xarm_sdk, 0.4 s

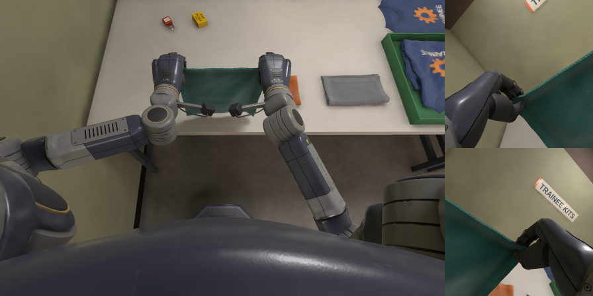R 523 -115 292, 64 0 -77, 77 1 64, 0, tips 16 44 123, 19 58 126, 4 57 125, -12 51 122, -27 53 109. L 523 118 292, 64 0 -77, -77 -1 -64, 0, tips 16 -44 122, 23 -58 126, 4 -55 124, -13 -52 122, -27 -53 109. Base. Head 0 69. Camera 89 0 797, 36 0 -93, 0 -100 0
right.set_servo_cartesian([522.8, -115.0, 291.6, 140.2, 0.1, 90.3])
right.set_gripper_position(0)
right.move_thumb(15.7, 44.3, 122.6)
right.move_index(19.3, 58.0, 125.9)
right.move_middle(4.0, 56.6, 124.8)
right.move_ring(-12.4, 51.0, 121.8)
right.move_little(-27.4, 53.1, 109.4)
left.set_servo_cartesian([523.0, 118.3, 292.0, -140.2, -0.2, -89.8])
left.set_gripper_position(0)
left.move_thumb(16.3, -44.0, 122.1)
left.move_index(23.3, -57.9, 125.6)
left.move_middle(4.2, -55.4, 124.5)
left.move_ring(-12.6, -51.5, 121.9)
left.move_little(-27.1, -53.4, 109.4)
base.move(0.0, 0.0, 0.0)
head.move(-0.1, 68.7)

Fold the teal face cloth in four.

right.set_servo_cartesian([523.1, -115.0, 291.4, 140.2, 0.1, 90.3])
right.move_thumb(18.0, 66.6, 111.7)
right.move_index(19.5, 40.5, 118.9)
right.move_middle(4.1, 49.9, 121.6)
right.move_ring(-12.4, 51.9, 121.8)
right.move_little(-27.0, 53.8, 109.4)
left.set_servo_cartesian([523.1, 118.6, 292.0, -140.2, -0.2, -89.8])
left.move_thumb(18.4, -64.2, 112.0)
left.move_index(19.8, -42.3, 119.4)
left.move_middle(4.5, -49.5, 121.6)
left.move_ring(-12.6, -52.3, 121.9)
left.move_little(-27.0, -53.4, 109.4)
base.move(0.0, -0.1, 0.0)
